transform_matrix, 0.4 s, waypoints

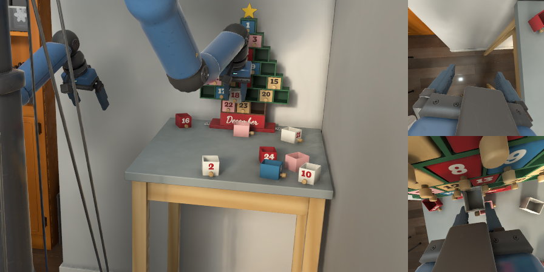R 740 -261 889, 46 7 -88, 15 -99 0, 40. L 549 149 863, 50 -5 -87, -9 -100 0, 94. Base. Camera -852 -652 1259, 91 28 -30, 30 -95 4
right matrix: 0.874 0.154 0.461 0.740 0.136 -0.988 0.072 -0.261 0.467 -0.001 -0.884 0.889; gripper: 0.040
left matrix: 0.864 -0.085 0.496 0.549 -0.073 -0.996 -0.045 0.149 0.498 0.003 -0.867 0.863; gripper: 0.094
base: 0.000 0.000 0.000

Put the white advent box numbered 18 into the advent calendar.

right matrix: 0.874 0.154 0.462 0.768 0.136 -0.988 0.072 -0.258 0.467 0.000 -0.884 0.888; gripper: 0.035
